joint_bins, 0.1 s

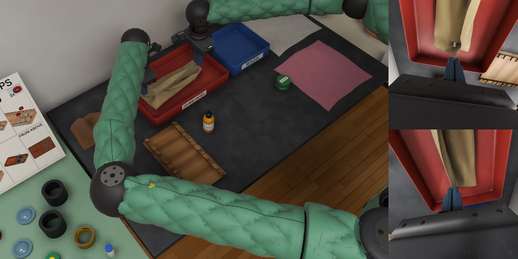R joints 88 18 -93 75 88 -85 -33, 911 24 80, 0 0 -100, 100 0 0, 2. L joints 86 40 -91 81 87 -86 -48, 918 257 80, 0 0 -100, -100 0 0, 2. Torso joints 667. Base. Camera 106 683 1091, 46 -37 -81, -62 -78 0

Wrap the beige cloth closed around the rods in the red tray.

128 128 128 128 128 128 128 0 128 128 128 128 128 128 128 7 128 128 128 128
